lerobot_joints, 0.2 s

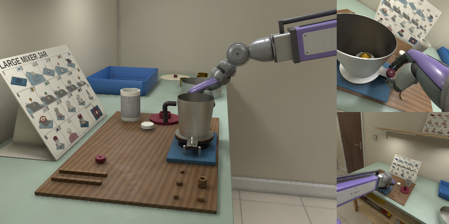R joints 12 76 28 12 -40 -3, 649 -73 76, 2 18 -98, 98 -22 -2, 27, tips 15 27 122, 24 69 123, 6 69 123, -8 29 70, -17 31 59. Torso joints 694. Base. Camera 707 933 406, 3 -95 -30, -100 -4 2
{"j1.pos": 11.8, "j2.pos": 76.2, "j3.pos": 28.2, "j4.pos": 12.4, "j5.pos": -40.5, "j6.pos": -2.5, "grip.pos": 29, "thumb_x.pos": 14.7, "thumb_y.pos": 26.8, "thumb_z.pos": 121.6, "index_x.pos": 24.3, "index_y.pos": 69.4, "index_z.pos": 123.0, "middle_x.pos": 6.3, "middle_y.pos": 68.8, "middle_z.pos": 122.6, "ring_x.pos": -8.2, "ring_y.pos": 29.0, "ring_z.pos": 69.5, "little_x.pos": -16.6, "little_y.pos": 30.7, "little_z.pos": 59.0, "t1.pos": 694.1, "forward.pos": 0.0, "left.pos": 0.0, "turn_left.pos": 0.0}

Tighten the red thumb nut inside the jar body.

{"j1.pos": 16.4, "j2.pos": 77.1, "j3.pos": 61.1, "j4.pos": 32.0, "j5.pos": -52.4, "j6.pos": -39.6, "grip.pos": 35, "thumb_x.pos": 14.8, "thumb_y.pos": 26.2, "thumb_z.pos": 121.6, "index_x.pos": 23.7, "index_y.pos": 69.6, "index_z.pos": 123.0, "middle_x.pos": 6.3, "middle_y.pos": 69.5, "middle_z.pos": 122.6, "ring_x.pos": -8.7, "ring_y.pos": 30.6, "ring_z.pos": 75.2, "little_x.pos": -17.1, "little_y.pos": 31.6, "little_z.pos": 65.6, "t1.pos": 694.1, "forward.pos": 0.0, "left.pos": 0.0, "turn_left.pos": 0.0}
